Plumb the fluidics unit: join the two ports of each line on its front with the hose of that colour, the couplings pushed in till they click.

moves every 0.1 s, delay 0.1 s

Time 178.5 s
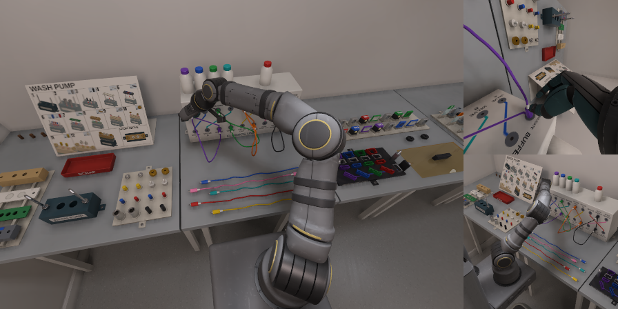C551 R462618390493577563406516470010t513523604i513555605m505537562e544568317 E490551

R518500459481525498500
R519502459479526499500
R519506459478527500500
R519511461478527501500
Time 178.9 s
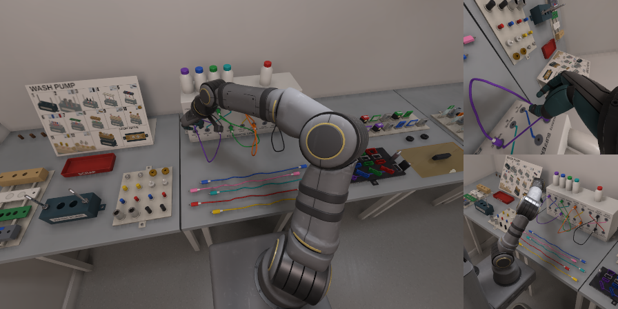C551 R469619375511589544401515495010t513523604i513556605m505536562e543558305 E490551

R518517463478527503500
R518522465479526505500
R517527467479526506500
R518530468480526508500
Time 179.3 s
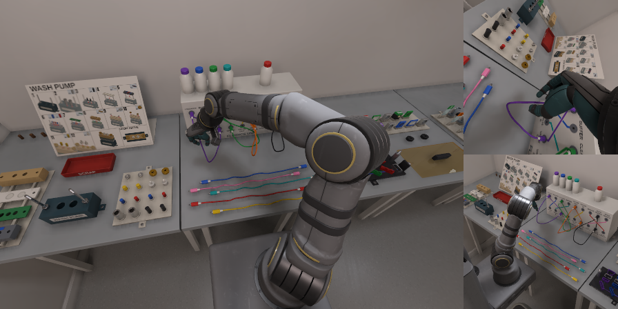C551 R475625361517597515404513523010t513523604i513556605m505536562e542552296 E490551

R518531468480526509500
R519531467481526511500
R519532467481526512500
R519532467482527513500
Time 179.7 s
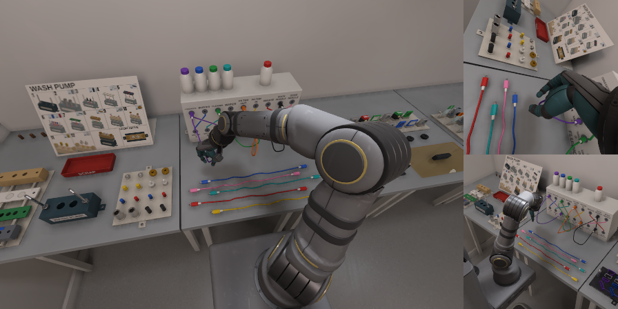C551 R481636349506599488414511549010t513523604i513556605m505536562e544550290 E490551

R519533467483526514500
R519532468485526515500
R517530474486526517500
R514526484487526518500
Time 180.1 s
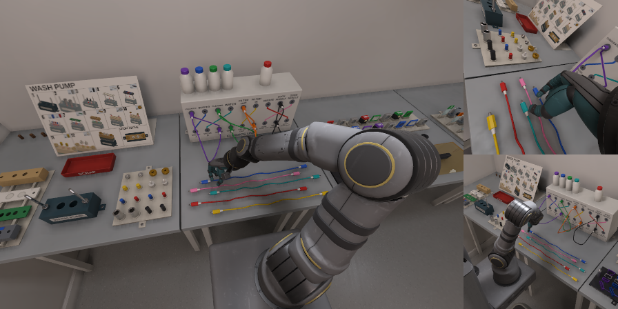C551 R487647337482594470432510572010t513523604i513556605m505536562e552551288 E490551

R510521499488526519500
R505517513490526519500
R501514525491526520500
R498512531493526520500
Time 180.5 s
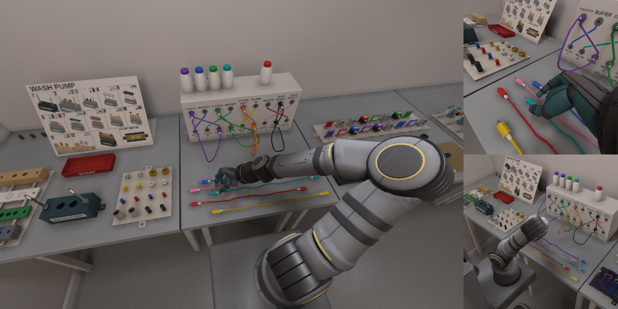C551 R488654337452582468455508589010t513523604i513556605m505536562e569561293 E490551

R497511532494524520500
R497511530496522518500
R496510524497518515500
R495509518499514511500
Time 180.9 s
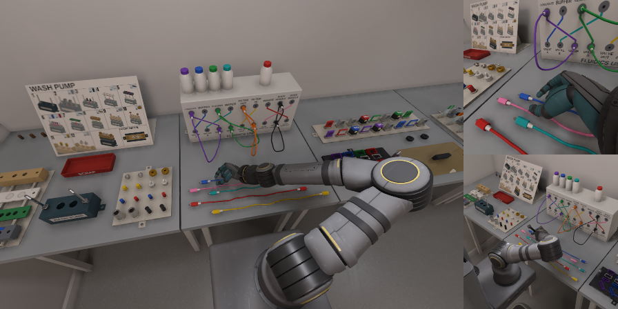C551 R486657348427566480480507598010t513523604i513556605m505536562e585583299 E490551

R494507511500509507500
R495506505
R496504502
R498503500
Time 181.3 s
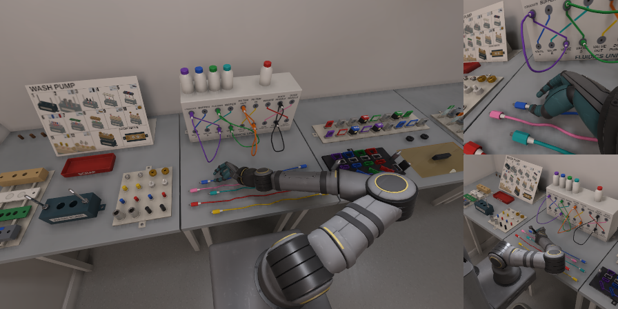C551 R484660352421559487489507599010t513523604i513556605m505536562e590599301 E490551

hold
hold
hold
R496501500
R492503499
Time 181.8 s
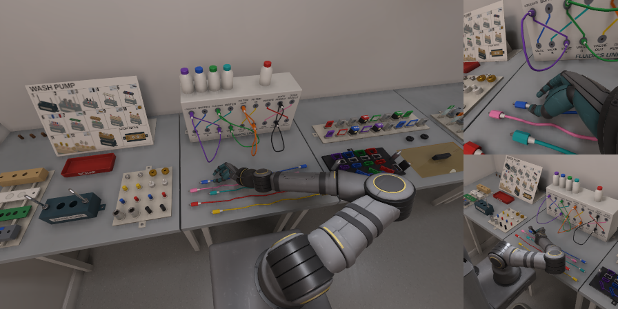C551 R484660352421559488490507599010t513523604i513556605m505536562e590600301 E490551

R487506497500501500500
R485509496
R487511496
R491512498
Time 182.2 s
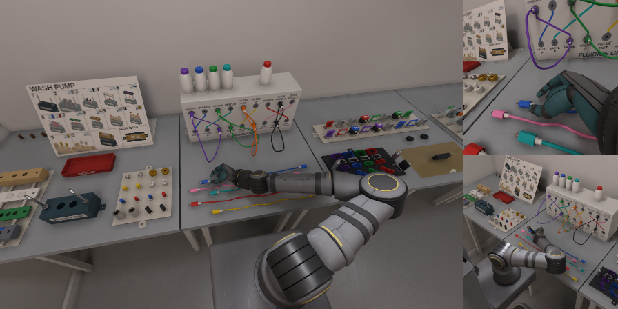C551 R480662351420559488490507599010t513523604i513556605m505536562e589604304 E490551

R495510499
R498507500
hold
hold
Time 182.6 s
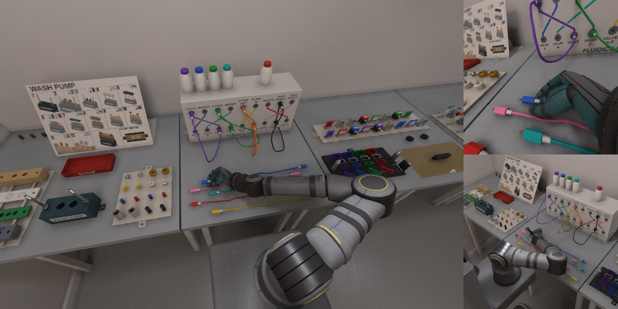C551 R478666350420559488490506599010t513523604i513556605m505536562e588609306 E490551

hold
Rt500505500i500496500
hold
hold
Rt500504500i500495500
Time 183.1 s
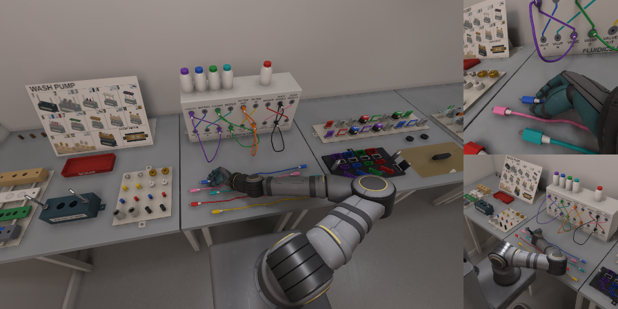C551 R478666350420559489490506599007t513526604i513554605m505536562e588609306 E490551

Rt500503500
Rt500504500i500495500
Rt500501500i500498500
Rt500505499i500494498m500500499
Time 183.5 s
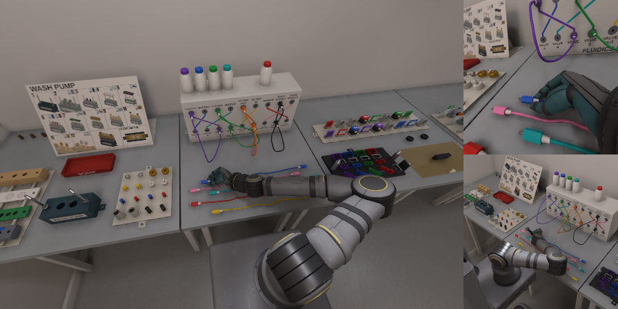C551 R478666350420559489490506599001t513530604i514550606m505536562e588609306 E490551

Rt501506498i501492497m500500497
hold
R500501500m500500497
Rt500503499i500497499m500500497
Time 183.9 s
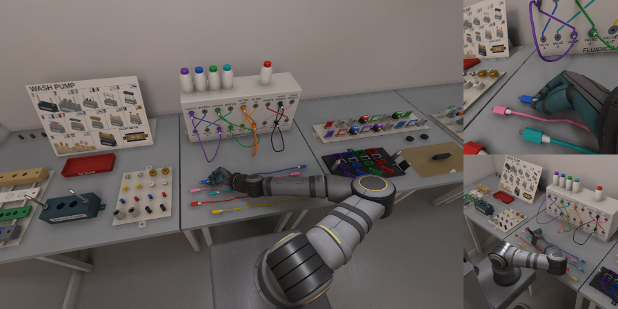C551 R478666350420559488490506599000t513531604i514547605m505536560e588609306 E490551

hold
Rm500500498
Rt500505499i500496499
Ri501495499m500500498
R500499500t500506498m500501498
R501497501i501494498
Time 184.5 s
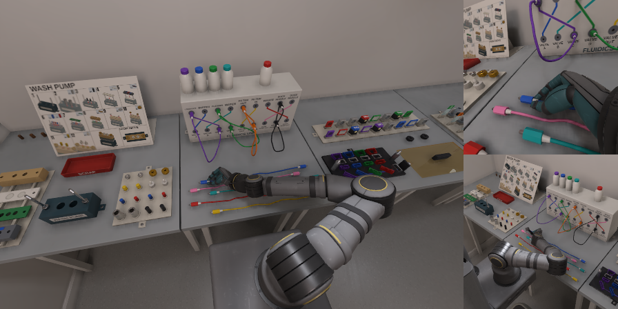C551 R478666350420559488490506599000t513531604i514547605m505537557e588609306 E490551

R503493501t500507498
R508488502t500504499i500496499
R513484501500498499500i500497499m500499501
R516482499500495497500
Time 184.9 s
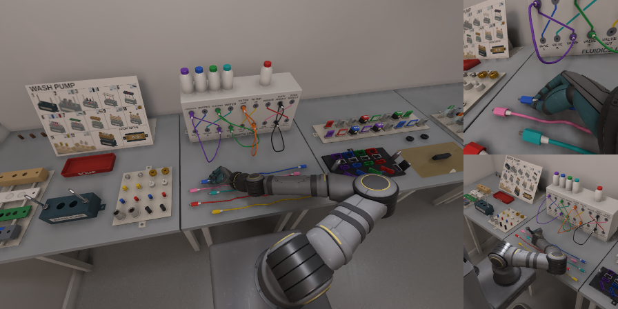C551 R479664350420560488491507599000t513531604i514547605m505538555e588606305 E490551

R517483495500492494500
R515485490500490492500m500500501
R511485488499490491500
R506485488497493493500
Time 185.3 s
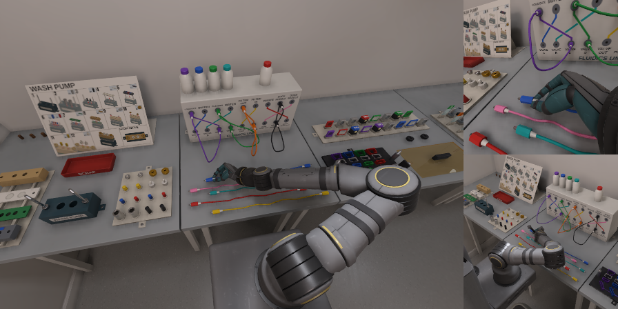C551 R485658349425564483483507598000t512531604i513547605m505537556e587591301 E490551

R501482493495499496500
R497480498492505500500
R495478502490511503500
R494477505488515506500
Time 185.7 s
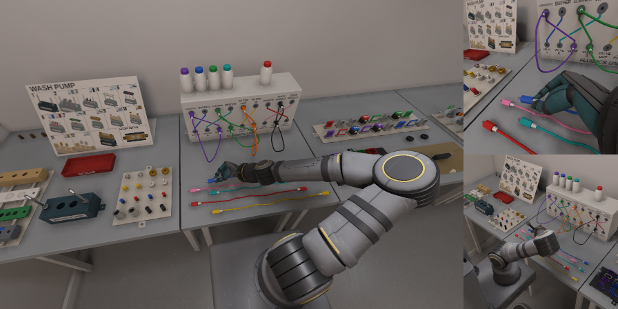C551 R486653346430567477481513597000t512531604i513547605m505537557e581575298 E490551

R493476506488517508500
R493475507488518509500
R493475507489518509500
R493475507490519508500t501505499i501495499
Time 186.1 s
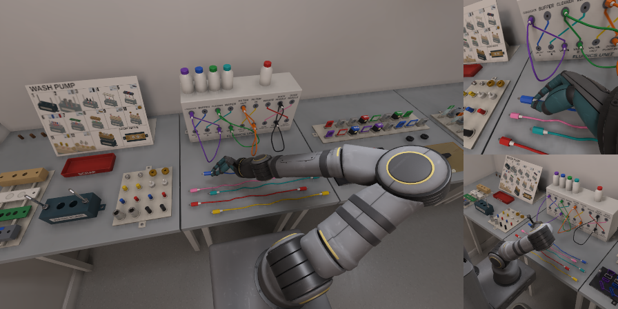C551 R483644348421558482497526596000t512531604i513547605m505537557e577568294 E490551

R493474507491519508500t501504499i501496499e496491490
R492473506491519508500t501505499i501495499
R492473506492519509500t501504499
R492474506492520509500
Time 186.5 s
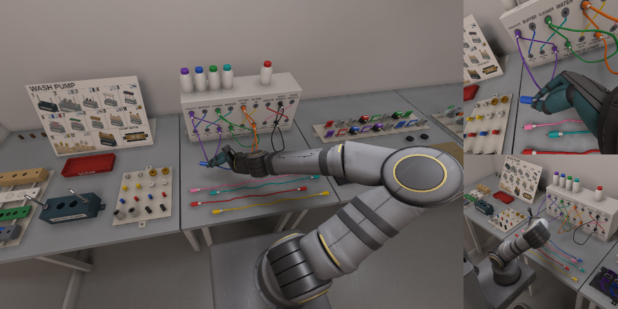C551 R481635350413549495516538591000t513531604i514547606m505537557e575564291 E490551

R491477508493520509500
R490481511494521508500
R489489516495521507500
R487497520495521506500
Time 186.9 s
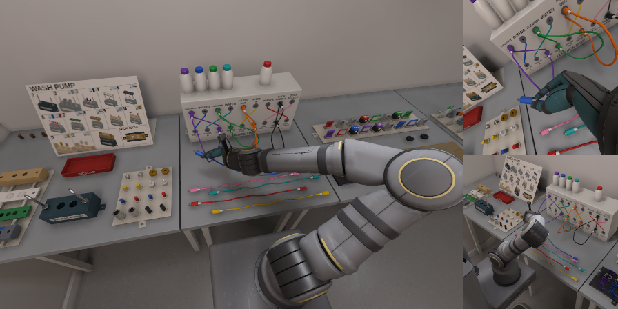C551 R477627353409540512532548581000t513531604i514547606m505537557e574563290 E490551

R486504524495521506500
R484509527496522505500
R484512529497523504500
R483513531497523502500
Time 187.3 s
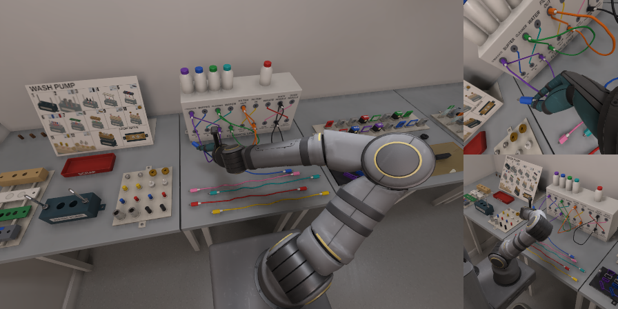C551 R473627362412535533548556568000t513531604i514547606m505537557e568565301 E490551

R483513533497522501500e459511536
R482514534497522499500t501506499i501494498e457515535
R482516533496522498500t501506498i501493497
R483518530496522496500t501507498i501492497m500500499
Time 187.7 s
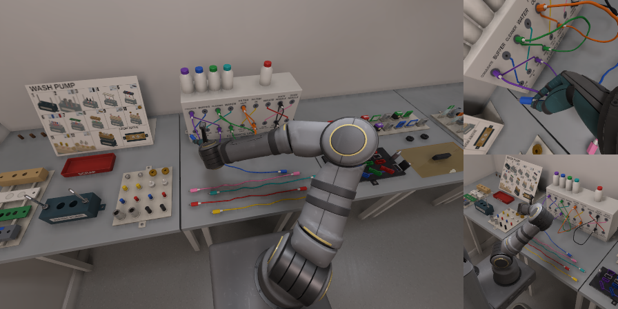C551 R467631373423535554563559551000t513531605i514547606m505537557e554568314 E490551

R486519526495522495500t501508497m500500498
R490522521494521494500t501508498
R493523517493520493500t501506498i501493498
R495525514492519492500i501494498
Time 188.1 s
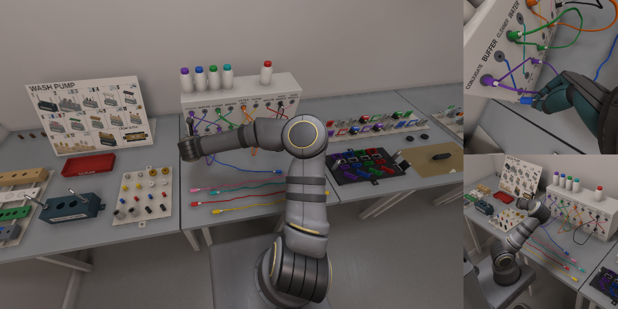C551 R462638383442542569576557529000t512532604i514547605m505537555e538575322 E490551

R495523513492518492500t501505499i501495499m500500501
R496520512492516493500
R497516512493512495500m500500502
R498511510495508497500
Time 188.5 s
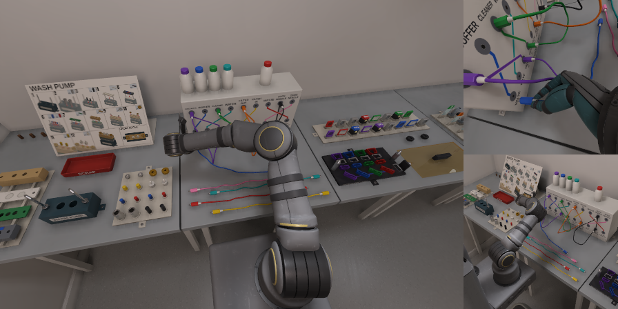C551 R461647388462554575586551506000t512532605i514547606m505537556e525584326 E490551

R499506508497505499500
R499502506
hold
hold
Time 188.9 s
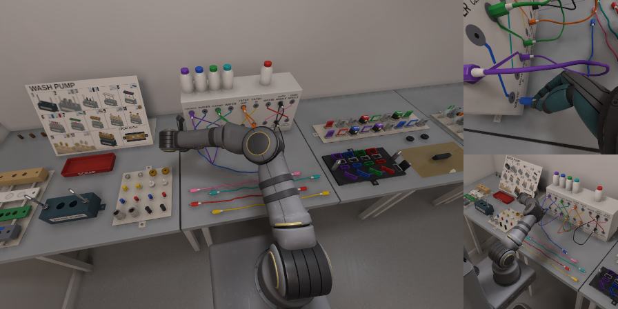C551 R461650391470559575587549497000t512532605i514547606m505537557e520588327 E490551

hold
hold
R503497502
R505496503
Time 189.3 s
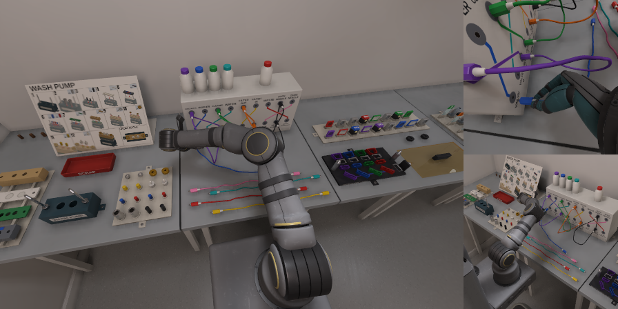C551 R460650392470558575587549497000t512532605i514547606m505537557e520588327 E490551

R505496504
R502498505
R500499505
R500500505
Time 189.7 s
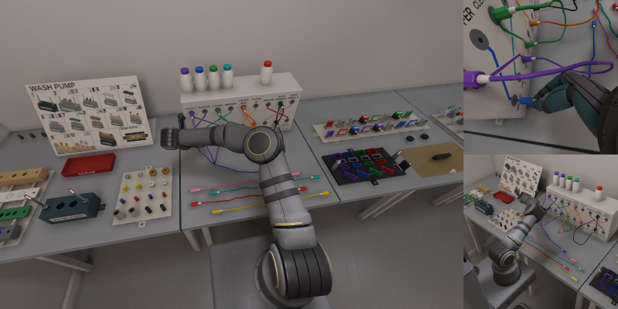C551 R462649393470558575587549497000t512532605i514547606m505537557e521588327 E490551

R500500505
R500499505
R500499504
hold
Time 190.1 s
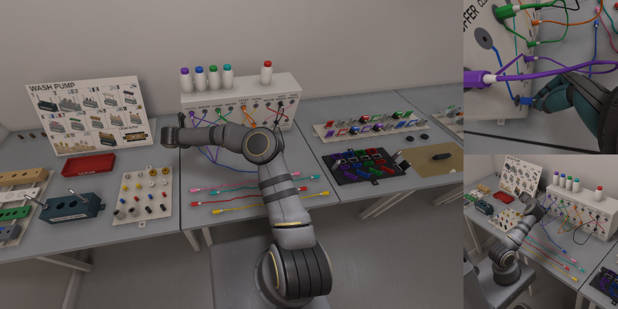C551 R461649395470558575587549497000t512532605i514547606m505537557e520589328 E490551

hold
Rt501506498i500493498
Ri501492497
R500500504t501507498i501491497m500500499
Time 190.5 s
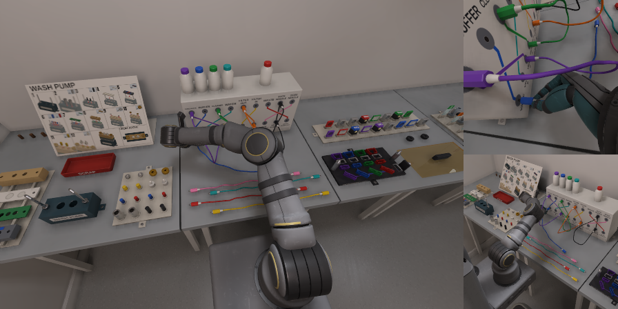C551 R461649395469558575587549497000t511532605i513547606m505537557e520589328 E490551

R499500507t502508498
R499500508m500500498
R499500509
R500500509
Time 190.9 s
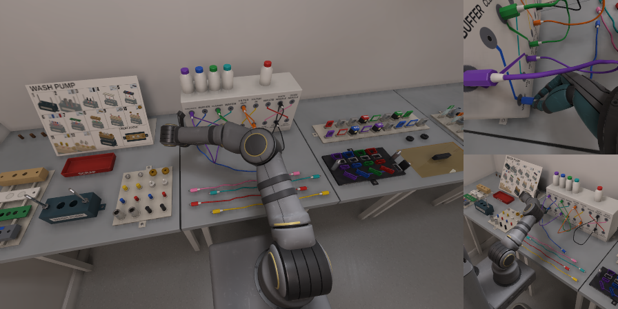C551 R461649396470559575587549497000t510533605i513547606m505537556e519590328 E490551

R500500509
R500500509
hold
hold
